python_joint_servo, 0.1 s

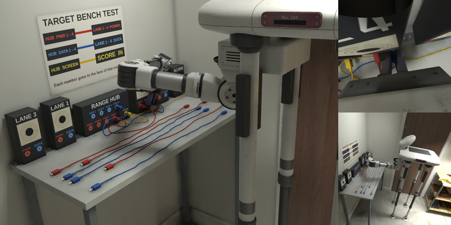R joints -28 98 95 102 -71 -76 -78, 807 -196 897, 44 0 -90, 0 -100 0, 15. Torso joints 610. Base. Camera -333 999 1450, 61 -71 -35, -77 -63 -7
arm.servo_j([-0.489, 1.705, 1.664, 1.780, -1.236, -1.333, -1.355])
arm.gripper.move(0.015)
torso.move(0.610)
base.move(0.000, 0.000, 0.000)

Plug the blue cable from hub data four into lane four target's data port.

arm.servo_j([-0.484, 1.699, 1.666, 1.752, -1.223, -1.319, -1.338])
arm.gripper.move(0.000)
